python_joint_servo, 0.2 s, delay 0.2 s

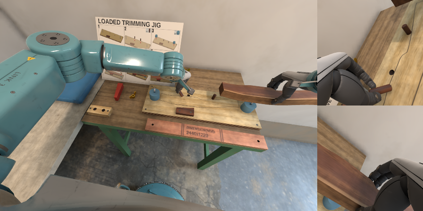R joints 96 74 -88 114 56 -64 57, 542 -368 129, 3 -2 -100, 99 -15 3, 48, tips 15 17 124, 24 83 125, 6 76 125. L joints 97 13 -102 88 51 -60 62, 577 -18 60, 5 8 -100, -90 44 0, 2, tips 15 -35 124, 16 -60 125, 7 -44 66. Torso joints 234. Base. Camera 171 12 488, 57 10 -82, 17 -99 0
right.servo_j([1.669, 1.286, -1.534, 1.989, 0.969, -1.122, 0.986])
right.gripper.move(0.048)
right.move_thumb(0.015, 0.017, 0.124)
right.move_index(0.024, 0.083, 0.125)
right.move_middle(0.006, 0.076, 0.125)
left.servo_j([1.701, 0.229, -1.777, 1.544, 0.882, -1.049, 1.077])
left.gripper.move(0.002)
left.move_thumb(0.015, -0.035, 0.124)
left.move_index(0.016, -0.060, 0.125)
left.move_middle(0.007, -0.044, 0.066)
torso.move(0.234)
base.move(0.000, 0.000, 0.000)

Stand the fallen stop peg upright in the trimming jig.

right.servo_j([1.672, 1.290, -1.531, 1.994, 0.971, -1.125, 0.986])
right.gripper.move(0.033)
right.move_thumb(0.018, 0.051, 0.114)
right.move_index(0.022, 0.061, 0.122)
right.move_middle(0.007, 0.064, 0.122)
left.servo_j([1.764, 0.020, -1.924, 1.500, 0.707, -1.148, 0.890])
left.gripper.move(0.000)
left.move_thumb(0.016, -0.039, 0.123)
left.move_index(0.017, -0.056, 0.124)
